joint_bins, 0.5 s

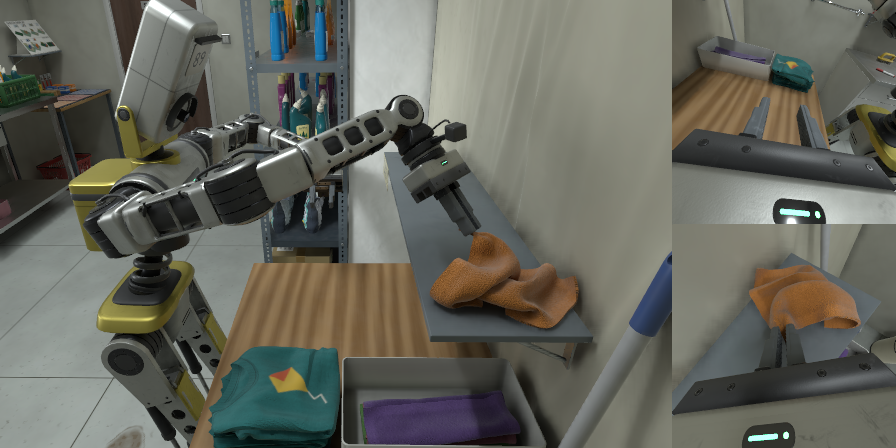R joints 114 24 -98 57 -114 89 69, 658 -282 1232, 53 -45 -72, -65 -76 0, 8. L joints 85 76 -96 108 -18 55 -92, 391 167 1073, 0 -96 -28, -100 0 0, 39. Torso joints 443. Base. Camera 462 -931 1559, -3 89 -45, 100 3 -1

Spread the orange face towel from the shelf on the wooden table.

139 130 132 135 129 132 120 16 128 128 128 128 128 128 128 90 128 128 128 128
